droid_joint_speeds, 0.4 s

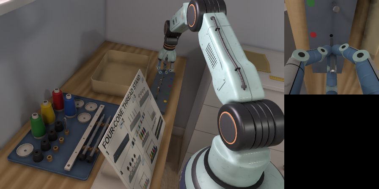R joints 65 58 66 7 52 -42, 261 -594 102, 2 -3 -100, 89 -45 3, 1, tips 0 -7 145, 7 4 146, -9 6 146. Torso joints 305. Base. Camera 185 462 751, 13 -78 -61, -96 -24 10

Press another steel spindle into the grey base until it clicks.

[-0.01, 0.07, 0.04, 0.01, -0.14, -0.01, 0.88, 0.000, 0.000, 0.003, 0.000, 0.004, 0.000, 0.000, 0.000, 0.000, 0.000, 0.000, 0.000, 0.000]
